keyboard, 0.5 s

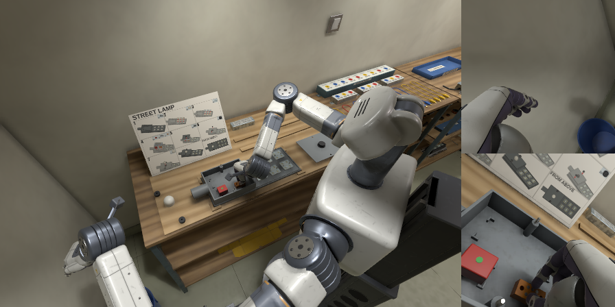R 12 800 593, -4 100 -2, -38 0 92, 0, tips 15 37 123, 16 59 124, 7 45 63, -10 43 56, -22 42 51. L -393 653 219, 0 100 0, 100 0 -5, 96, tips 15 12 123, 21 -106 124, 4 -106 125, -13 -107 122, -28 -104 102. Base. Camera 854, -3 72 69, 100 4 0

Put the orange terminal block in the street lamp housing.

R> r33 z16 thumb -2 -20 5 index -2 17 5 middle 0 -1 8 ring 0 -2 8 little 0 -1 6
